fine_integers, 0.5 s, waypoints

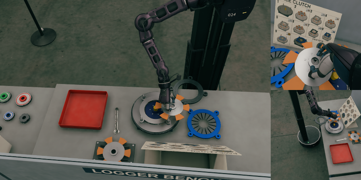R 365 -368 983, 22 38 -90, 87 -50 0, 23, tips 14 15 93, 14 64 92, 5 38 53, -9 36 47, -18 35 42. Base. Camera 1069 -588 2170, -58 3 -81, 15 99 -7
36499,-36773,98328,-24776,-14319,-5705,2327,1414,1509,9268,1392,6387,9162,497,3805,5271,-868,3622,4727,-1829,3499,4235,0,0,0

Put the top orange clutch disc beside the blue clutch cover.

42083,-23685,96510,-24736,-14323,-5717,798,1709,4349,7811,1836,3824,7782,498,3808,5263,-896,3558,4714,-1797,3502,4225,-4,-2,-3
